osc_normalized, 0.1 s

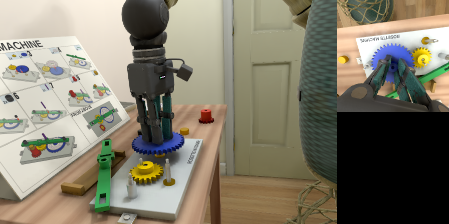R 490 254 70, 0 0 -100, 32 95 0, 19. Camera 272 726 268, 36 -89 -29, -93 -35 -8

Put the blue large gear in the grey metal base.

[-0.006, -0.002, -0.013, 0.000, 0.000, -0.014, 0.70]
